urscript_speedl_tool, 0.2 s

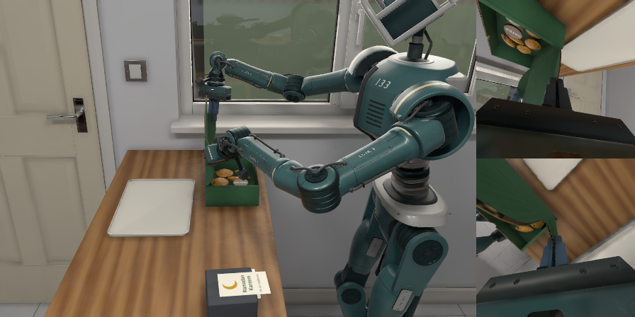R -87 560 1563, -9 98 -17, -89 0 45, 3. L -70 583 1231, -37 64 68, -88 0 -48, 3. Base. Camera 765, 1 42 91, 100 -1 0

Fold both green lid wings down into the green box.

speedl(in_tool([0.001, -0.034, 0.000, -0.14, 0.00, 0.69]), a=5) # right
rq_move(245) # right
speedl(in_tool([-0.001, -0.044, 0.001, -0.56, -0.02, -0.39]), a=5) # left
rq_move(245) # left
set_base([0.000, 0.000, 0.00])
